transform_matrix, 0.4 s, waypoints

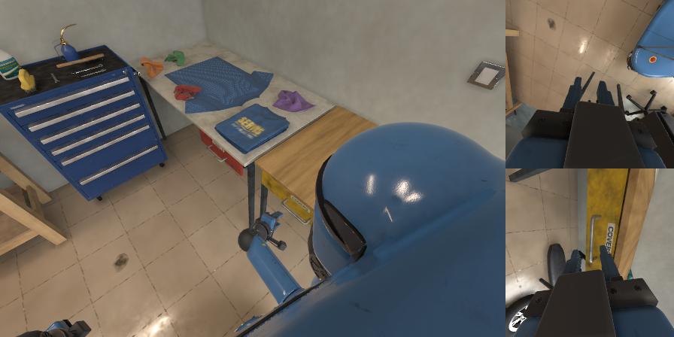R 352 -442 771, 12 -82 -56, 21 -53 82, 38. L 417 223 891, 24 0 -97, -95 -18 -24, 32. Base. Head -43 49. Camera 87 -53 1610, 48 -45 -75, -68 -73 0
right matrix: 0.969 0.212 0.124 0.352 0.221 -0.534 -0.816 -0.442 -0.107 0.819 -0.564 0.771; gripper: 0.038
left matrix: 0.173 -0.954 0.244 0.417 -0.984 -0.179 -0.002 0.223 0.045 -0.239 -0.970 0.891; gripper: 0.032
base: 0.000 0.000 0.000
head: -0.752 0.850

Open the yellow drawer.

right matrix: 1.000 0.001 -0.022 0.342 -0.019 -0.473 -0.881 -0.473 -0.011 0.881 -0.473 0.750
